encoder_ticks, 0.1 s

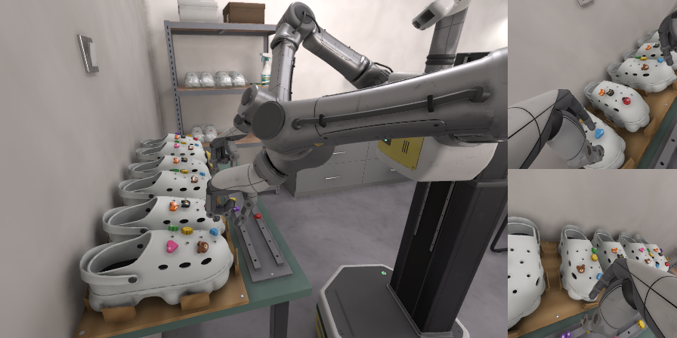R joints 124 27 -124 108 80 -52 141, 655 31 125, 0 18 -98, 86 -50 -9, 16, tips 15 28 134, 17 73 136, 7 47 80, -11 43 71. L joints 90 86 -95 108 -106 32 -133, 628 295 138, 15 -14 -98, -97 17 -17, 16, tips 15 -28 134, 16 -73 135, 7 -47 80, -11 -44 71. Torso joints 613. Camera 586 733 430, -3 -92 -39, -100 3 -1
3458,2351,638,3272,2960,1459,3650,16,15,28,134,17,73,136,7,47,80,-11,43,71,3072,3030,967,3282,836,2413,536,16,15,-28,134,16,-73,135,7,-47,80,-11,-44,71,613

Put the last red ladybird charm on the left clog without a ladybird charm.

3458,2352,635,3309,2886,1478,3632,16,15,28,134,16,73,136,7,47,80,-11,44,71,3084,3017,959,3295,878,2442,469,16,15,-28,134,16,-73,135,7,-47,80,-11,-44,71,613
